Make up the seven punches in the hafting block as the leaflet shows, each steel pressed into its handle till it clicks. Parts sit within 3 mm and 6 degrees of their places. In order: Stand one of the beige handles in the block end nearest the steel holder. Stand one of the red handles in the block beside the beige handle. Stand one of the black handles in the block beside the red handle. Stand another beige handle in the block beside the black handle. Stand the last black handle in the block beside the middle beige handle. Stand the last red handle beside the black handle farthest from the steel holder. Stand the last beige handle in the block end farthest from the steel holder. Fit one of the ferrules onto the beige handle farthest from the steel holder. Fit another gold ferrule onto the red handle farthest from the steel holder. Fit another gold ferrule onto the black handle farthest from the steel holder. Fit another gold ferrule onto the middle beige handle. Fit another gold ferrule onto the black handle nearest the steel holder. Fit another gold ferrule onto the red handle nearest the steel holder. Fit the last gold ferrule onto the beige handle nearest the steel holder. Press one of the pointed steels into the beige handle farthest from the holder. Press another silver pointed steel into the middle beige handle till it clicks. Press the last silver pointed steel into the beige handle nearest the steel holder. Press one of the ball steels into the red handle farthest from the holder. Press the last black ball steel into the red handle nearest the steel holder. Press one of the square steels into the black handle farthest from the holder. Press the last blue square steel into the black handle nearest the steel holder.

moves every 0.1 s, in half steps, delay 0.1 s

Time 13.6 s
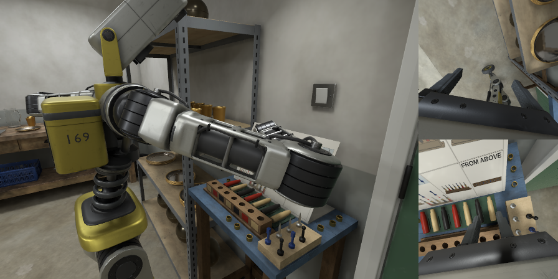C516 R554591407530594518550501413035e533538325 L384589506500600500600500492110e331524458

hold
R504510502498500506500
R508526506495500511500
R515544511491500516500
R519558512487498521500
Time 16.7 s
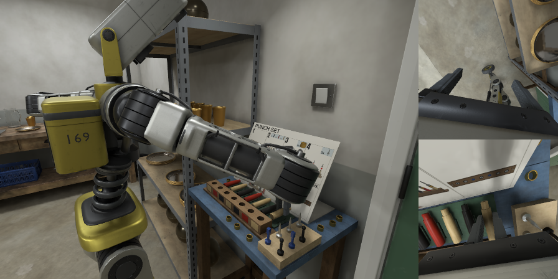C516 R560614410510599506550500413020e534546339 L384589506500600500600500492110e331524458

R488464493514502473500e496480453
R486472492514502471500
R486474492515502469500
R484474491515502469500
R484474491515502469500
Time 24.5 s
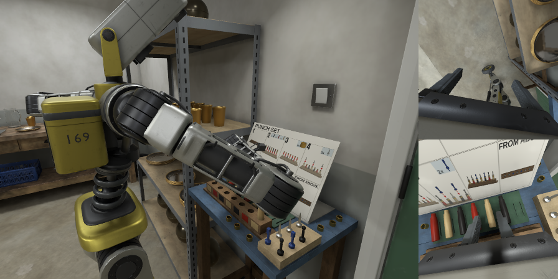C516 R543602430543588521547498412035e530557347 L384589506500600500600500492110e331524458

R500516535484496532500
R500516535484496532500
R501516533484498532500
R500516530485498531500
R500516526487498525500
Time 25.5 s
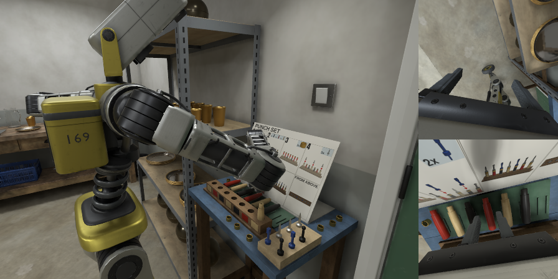C516 R543610441506600503550500413035e529556368 L384589506500600500600500492110e331524458

R502512501
R502526501
R500536500
R500538500501500498500
R500532500
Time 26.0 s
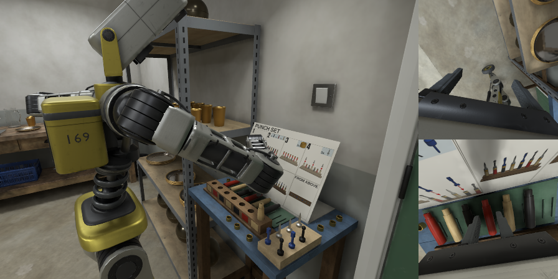C516 R543617441506600503550500413035e527558369 L384589506500600500600500492110e331524458

R500522500
R500510500
R500504500
hold
R500500500500500500465
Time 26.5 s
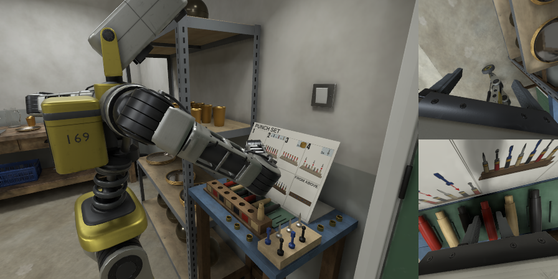C516 R543620441506600504550500413035e526559369 L384589506500600500600500492110e331524458

hold
hold
hold
R502496501
R500482500
R501466498501500498500
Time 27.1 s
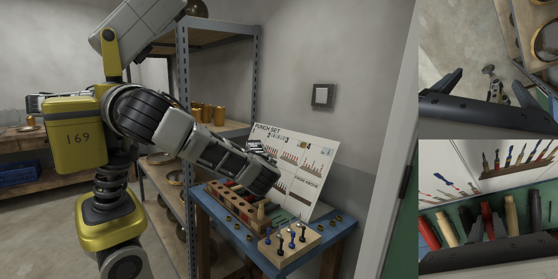C516 R543620441506600503550500413020e527559369 L384589506500600500600500492110e331524458

R499458491507500490500
R496456483513500479500
R495464476515500474500
R495472476516500472500
R495476476517500470500
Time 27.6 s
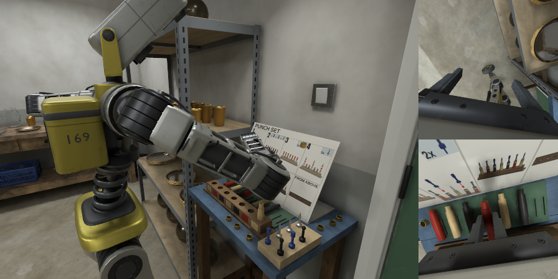C516 R542609438522597513550500413020e529558357 L384589506500600500600500492110e331524458

R493476475517500470500
R493474475517500470500
R495474476517500470500
R495476476517500470500
R493478475517500470500
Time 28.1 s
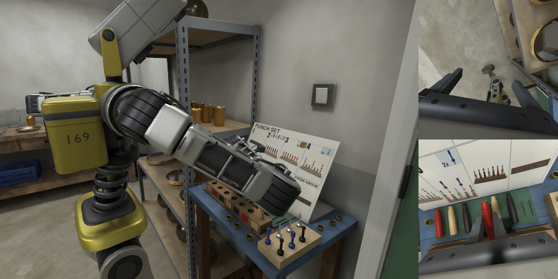C516 R540602431548583528550500413020e529558344 L384589506500600500600500492110e331524458

R494480473518500468500
R494482473518500468500
R493484475517500470500
R493484475517500470500
R492486473518502468500e487506470
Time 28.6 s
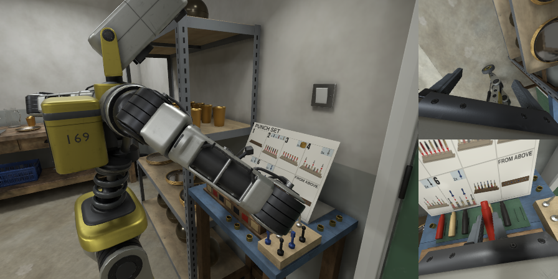C516 R538597424569561540550500414020e525560333 L384589506500600500600500492110e331524458

R492488473518502468500
R491490475518500468500
R491492475518500468500
R489494474518500468500
R490494472517500470500
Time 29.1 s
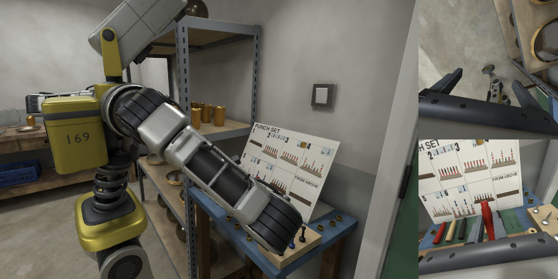C516 R536594417582531547550500413020e520563326 L384589506500600500600500492110e331524458

R490494472517500470500
R488496471518500468500
R488496473517500470500
R490500476515500474500
R493512486510500482500
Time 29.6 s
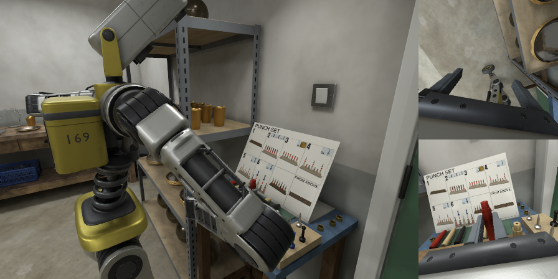C516 R533593409587500550550500413020e515566322 L384589506500600500600500492110e331524458

R496522494
R499516497501500498500
hold
hold
hold
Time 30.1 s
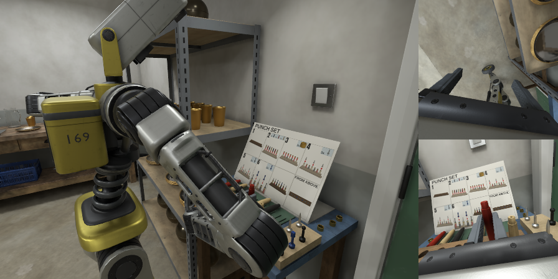C516 R532596408586493550550500414020e514568323 L384589506500600500600500492110e331524458

R500508500
R500514500
R500520500
R500522500
R500528500e498510514
R500532500
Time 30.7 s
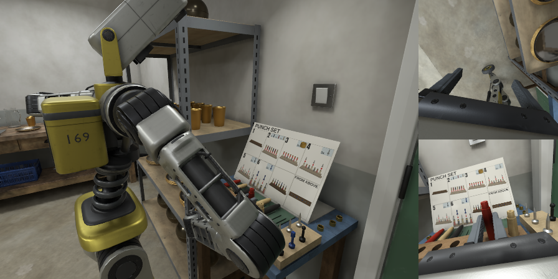C516 R532601408586493550550500413020e513570325 L384589506500600500600500492110e331524458

R500532500
R500528500
R500514500
hold
R500500500
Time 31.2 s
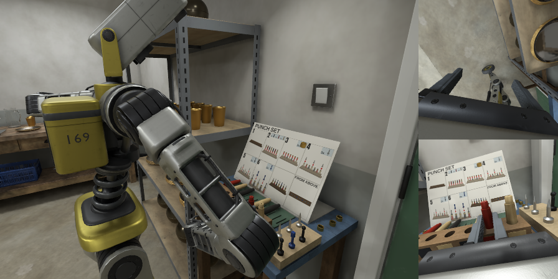C516 R532607408586493550550500414020e512572326 L384589506500600500600500492110e331524458

hold
R500500500500500500515
R500500500500500500511
hold
hold
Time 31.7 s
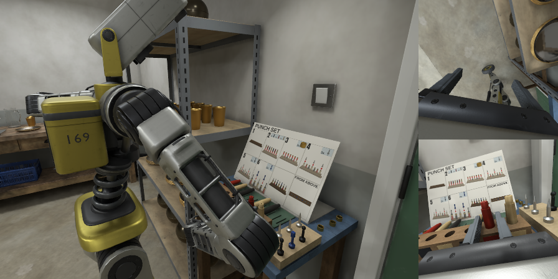C516 R532607408586493550550500414031e512572326 L384589506500600500600500492110e331524458

R500498500
R500482500
R502464501500500500504
R505450504495500507500
R512448507491502516500
R518468510486500522500
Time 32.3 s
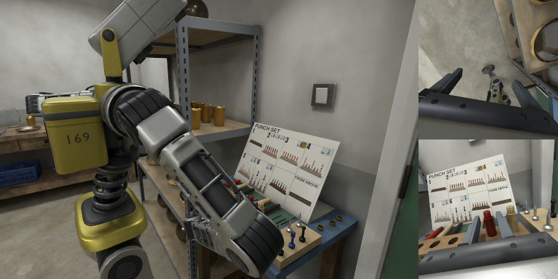C516 R533599408587498550550500413035e515567323 L384589506500600500600500492110e331524458

R521492511484500528500
R521504511483500530500
R521506511483500530500e523472501
R521508513482500532500
R521508513482500532500
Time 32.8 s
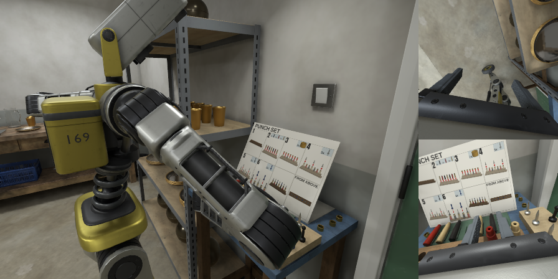C516 R538598411583528548550500413035e521560322 L384589506500600500600500492110e331524458

R519508510482500532500
R518508510482500532500
R518510510482500532500
R518510510482500532500
R518510510482500532500
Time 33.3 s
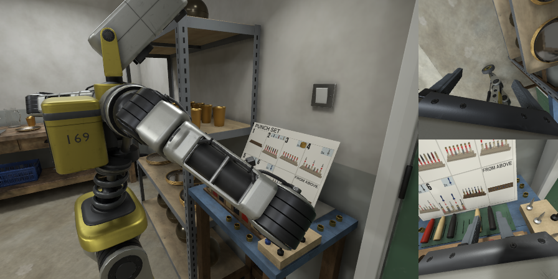C516 R544600414571558541550500413035e526554324 L384589506500600500600500492110e331524458

R516512509480500531500
R516512509482500532500
R515510511482500532500
R516512509482500532500
R516512509482500532500
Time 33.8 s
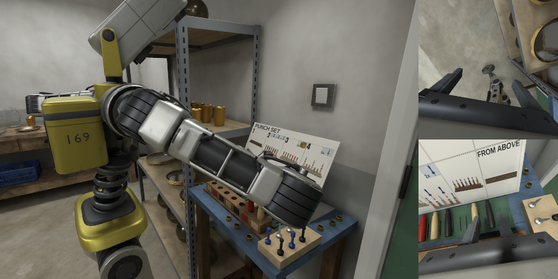C516 R548603417550582529550500413035e531549331 L384589506500600500600500492110e331524458

R514512508482500532500
R514512508482500532500
R514512508482500532500
R514510508482500532500
R514510508483500530500
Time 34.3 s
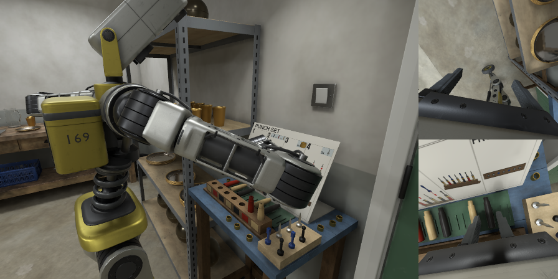C516 R552606419523596514550500413035e534547341 L384589506500600500600500492110e331524458

R512510507485500526500
R507516505490500518500
R503522503494500508500
R502518501
hold
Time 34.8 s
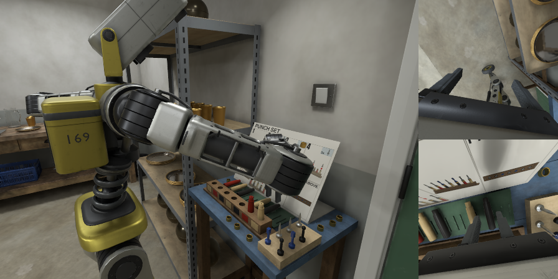C516 R555610421506600504550500413035e535548349 L384589506500600500600500492110e331524458

R501500498500500500500
hold
R500502500
R500512500
R498524499
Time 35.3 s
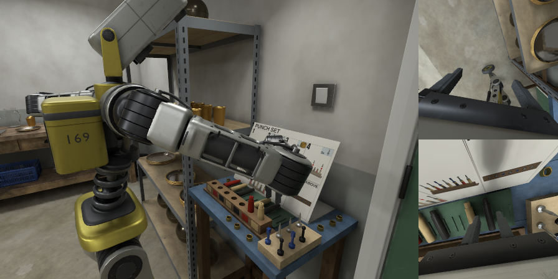C516 R555611421506600504550500413035e534548349 L384589506500600500600500492110e331524458

R498534499
R500538500
R502532501
R500522500
R500512500
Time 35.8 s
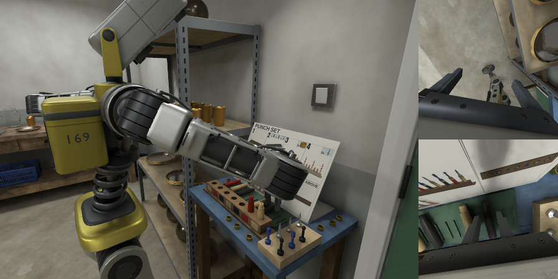C516 R555619421506600503550500413035e533551350 L384589506500600500600500492110e331524458

hold
hold
R500498500500500500465
hold
hold
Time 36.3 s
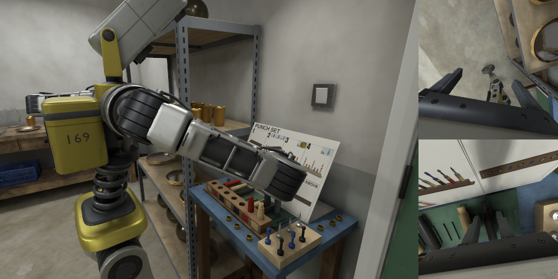C516 R555620421506600503550500413020e533551350 L384589506500600500600500492110e331524458

hold
R500498500
R500482500
R500466500501500498500
R494458499507500490500
R487458499512500481500
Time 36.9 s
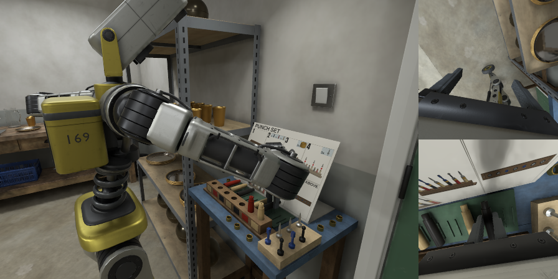C516 R554614421510599506550500413020e534549348 L384589506500600500600500492110e331524458

R483464499517498475500
R480472500518496473500e497490455
R480476500519498471500
R480474500521498472500
R479476498521498472500
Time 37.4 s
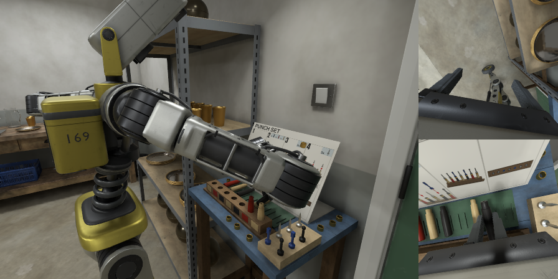C516 R549606421534591523552502414020e533548336 L384589506500600500600500492110e331524458

R481476498519498471500
R480476500519498471500
R480478500519498471500
R478480500519498471500
R478480500520496469500
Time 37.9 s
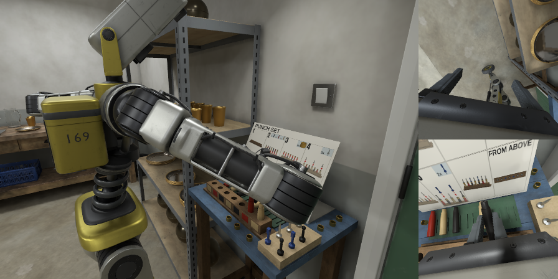C516 R544599420556573539554503416020e529551329 L384589506500600500600500492110e331524458

R478482500520496469500
R479484498519498471500
R479486498519498471500
R478488500520498469500
R478490500521498470500
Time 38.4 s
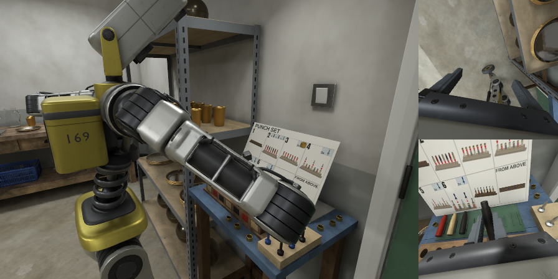C516 R537595420572547551557502418020e524557326 L384589506500600500600500492110e331524458

R477492497521498470500
R477492497520498469500
R475492498520498469500
R476494496519498471500
R474496495519496471500
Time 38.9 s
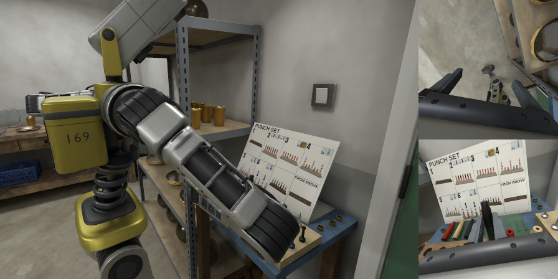C516 R531594419580516559559501419020e518564325 L384589506500600500600500492110e331524458

R476496496519498471500e487522510
R477498497517498475500
R486510498511498483500
R492522499
R498516499501500498500
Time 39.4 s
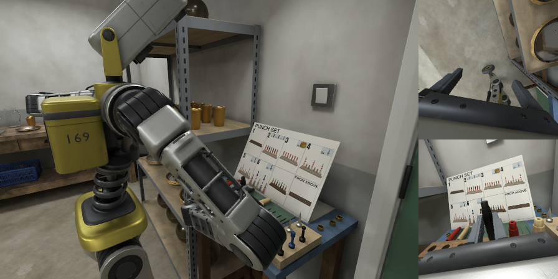C516 R526595418579493561561500421020e515569327 L384589506500600500600500492110e331524458

R500506500
hold
hold
R502508501
R502516501
R499520502
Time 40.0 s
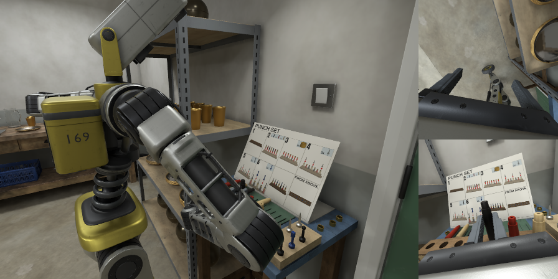C516 R526598418579493561561500421020e514570328 L384589506500600500600500492110e331524458

R499522502
R500528500
R500532500
R500532500
R500528500
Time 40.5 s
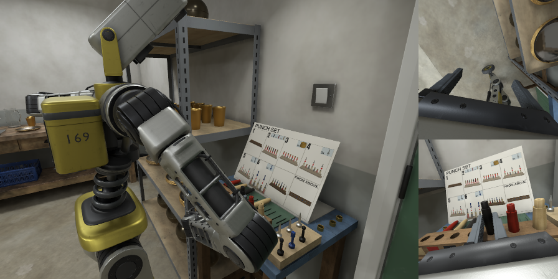C516 R526605418579493561561500421020e512573330 L384589506500600500600500492110e331524458

R500516500
hold
hold
R500500500500500500515
R500500500500500500511
hold
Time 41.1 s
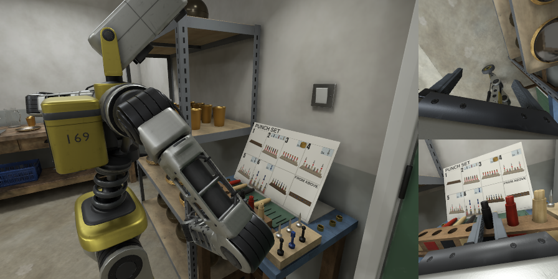C516 R526607418579493561561500421032e511574330 L384589506500600500600500492110e331524458

hold
R500490500
R500474500
R504454502498500504504e517480490
R507436503494500508500e526470485
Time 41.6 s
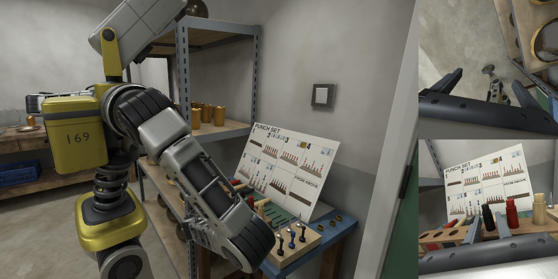C516 R526604418579494561561500421032e513572329 L384589506500600500600500492110e331524458

R515446506489502517500
R519474510484502523500
R521496513482502527500
R521502513481502529500
R521504511479502530500
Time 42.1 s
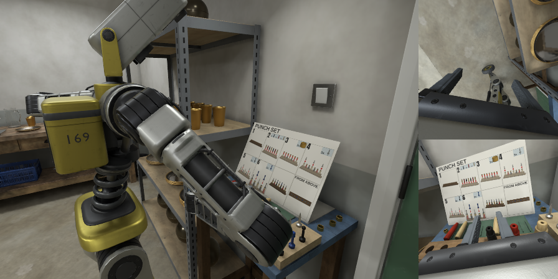C516 R531595421579517559559502420035e519565327 L384589506500600500600500492110e331524458

R521504511479502530500
R519506512480502531500
R519506510480504531500
R518508510479504530500
R518510510479502530500
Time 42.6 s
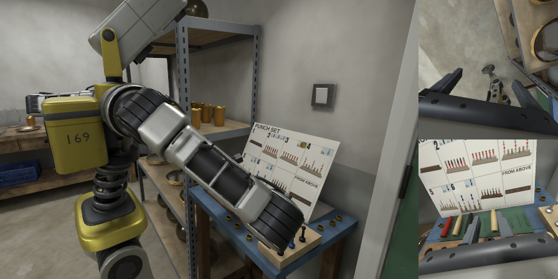C516 R536596424571549550557502418035e524560330 L384589506500600500600500492110e331524458

R518510510480502531500
R518512510480502531500
R516514509480502531500
R516514509480502531500
R516514509479502530500
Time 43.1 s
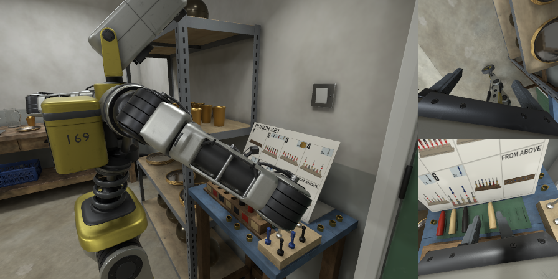C516 R541599427554575537554503416035e529555337 L384589506500600500600500492110e331524458

R516516509479502530500
R514516508480502531500
R514516508480504531500
R514516508480504531500
R514516508480502531500
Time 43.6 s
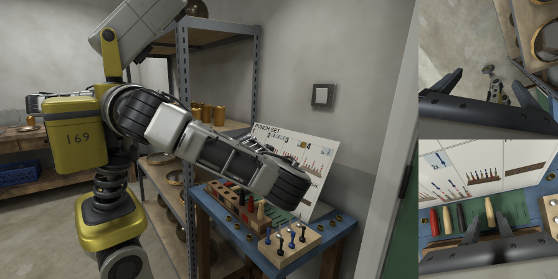C516 R545604429530593520552502414035e532552347 L384589506500600500600500492110e331524458

R514516508481502529500
R514514508482502527500
R510516507485502520500
R506524502491500511500
R502522501498500506500
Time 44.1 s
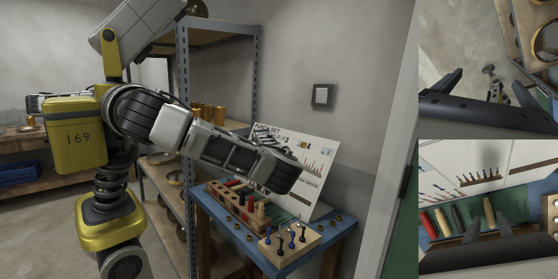C516 R548608431508600504550500413035e533551358 L384589506500600500600500492110e331524458

R502512501499500502500
hold
R500500500
hold
hold
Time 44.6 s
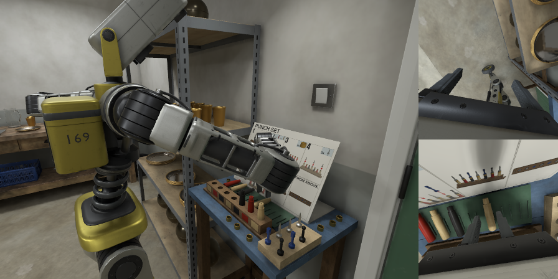C516 R549610431506600503550500413035e532552358 L384589506500600500600500492110e331524458

R500512500
R500526500
R500536500
R500538500
R500532500
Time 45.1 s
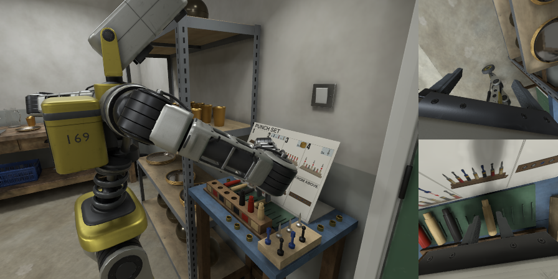C516 R549617431506600503550500413035e531554359 L384589506500600500600500492110e331524458

R500522500
R500510500
hold
R500500500
R500500500500500500465
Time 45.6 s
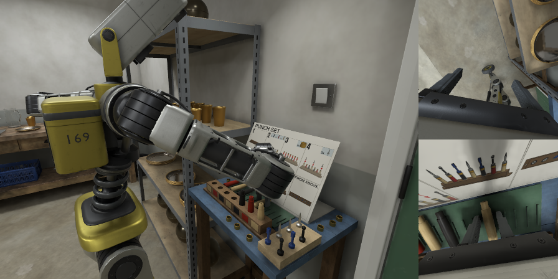C516 R549620431506600503550500413035e530555359 L384589506500600500600500492110e331524458

hold
hold
hold
R500490500
R500474500
R497460501505500493500e511480483
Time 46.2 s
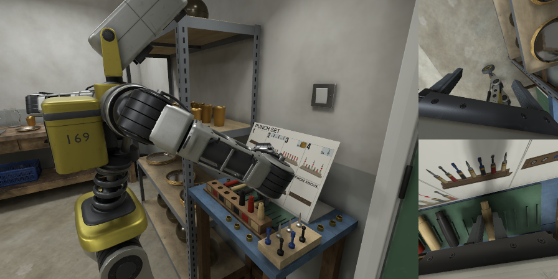C516 R549619431506600503550500413020e531554359 L384589506500600500600500492110e331524458

R491456501511500485500
R486460498514498478500
R481468498518498473500
R481474498519498471500
R481476498519498471500
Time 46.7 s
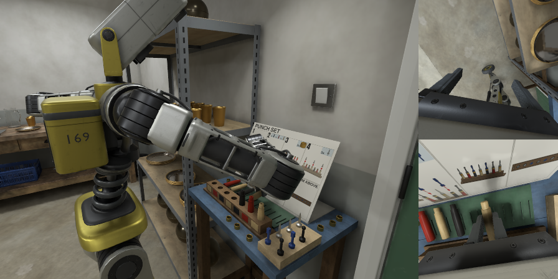C516 R545609431524596516551501414020e532552349 L384589506500600500600500492110e331524458

R480476500519498471500
R480474500519498471500
R478476500519498471500
R478478500521498472500
R481478498521498472500
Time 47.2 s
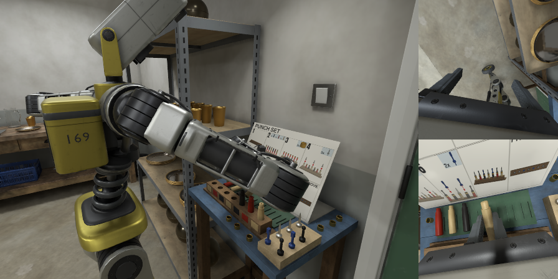C516 R540602431549581533553502415020e531554342 L384589506500600500600500492110e331524458

R481480498519496471500
R479482498519498471500
R478484500519498471500
R478486500520498469500
R477488499520498469500
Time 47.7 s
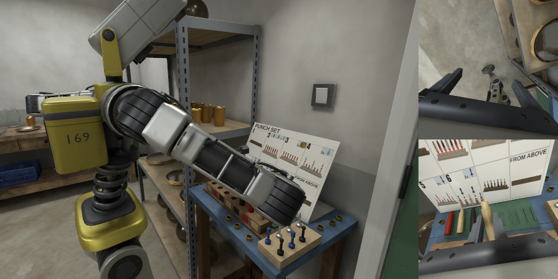C516 R534597430566558547556503417020e527560339 L384589506500600500600500492110e331524458

R477488499519498471500
R477490497519498471500
R477492497521498470500
R477494499521498470500
R475494498519498471500
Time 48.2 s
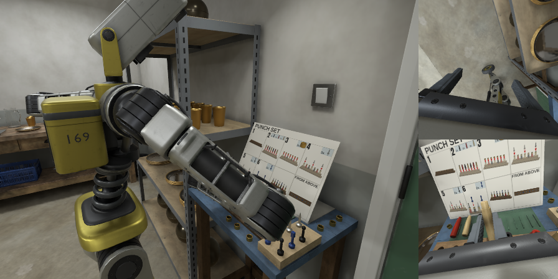C516 R528594430578528556558502419020e521567338 L384589506500600500600500492110e331524458

R476494496519496471500
R476496496519496471500
R476498496518498473500
R480504496514500478500
R488518497507500488500
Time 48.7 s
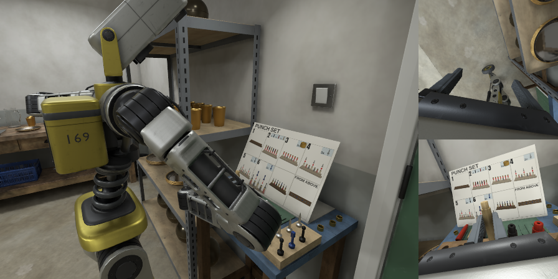C516 R521593429580498560561500420020e516573340 L384589506500600500600500492110e331524458

R496520500504498495500
R500510500
hold
hold
R500500500
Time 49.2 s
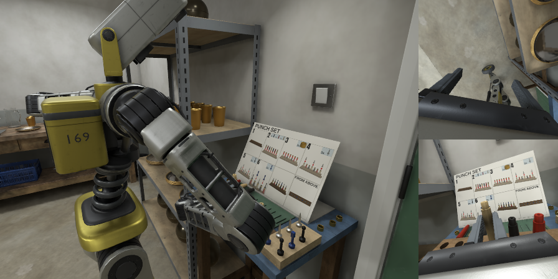C516 R520596428579493561561500421020e515574340 L384589506500600500600500492110e331524458

R500504500
R500512500
R499518502
R499520502
R500524500e498504510
R500532500
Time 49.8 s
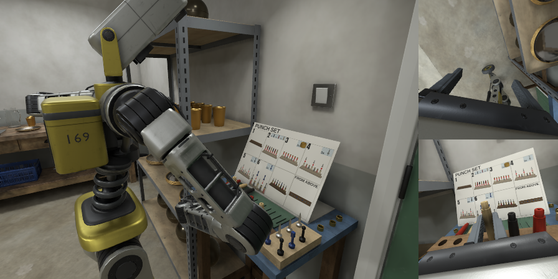C516 R520600429579493561561500421020e514575341 L384589506500600500600500492110e331524458

R500532500
R498530499
R500522500
hold
hold
